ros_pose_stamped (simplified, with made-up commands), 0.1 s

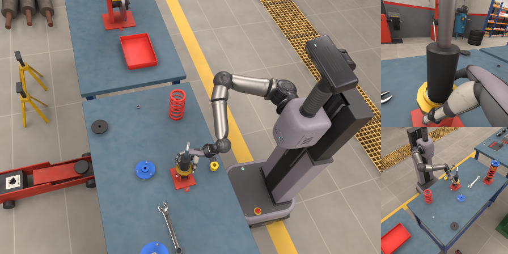R 557 29 113, 52 46 -72, 71 -70 7, 70, tips 10 -2 105, 20 75 108, 5 85 106, -9 37 47. Base. Camera 782 584 1349, -20 -51 -83, -97 23 9
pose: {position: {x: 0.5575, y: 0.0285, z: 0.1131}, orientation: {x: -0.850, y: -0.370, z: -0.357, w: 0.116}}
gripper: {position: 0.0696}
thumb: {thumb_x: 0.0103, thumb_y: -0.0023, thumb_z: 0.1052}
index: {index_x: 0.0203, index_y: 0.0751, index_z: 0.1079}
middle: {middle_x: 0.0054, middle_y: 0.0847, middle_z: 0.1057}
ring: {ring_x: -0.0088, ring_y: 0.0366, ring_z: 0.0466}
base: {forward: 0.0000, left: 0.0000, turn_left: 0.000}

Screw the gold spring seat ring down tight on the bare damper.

pose: {position: {x: 0.5561, y: 0.0283, z: 0.1114}, orientation: {x: -0.858, y: -0.354, z: -0.355, w: 0.107}}
gripper: {position: 0.0726}
thumb: {thumb_x: 0.0103, thumb_y: -0.0043, thumb_z: 0.1052}
index: {index_x: 0.0201, index_y: 0.0766, index_z: 0.1079}
middle: {middle_x: 0.0054, middle_y: 0.0874, middle_z: 0.1057}
ring: {ring_x: -0.0087, ring_y: 0.0366, ring_z: 0.0465}
base: {forward: 0.0000, left: -0.0002, turn_left: 0.000}
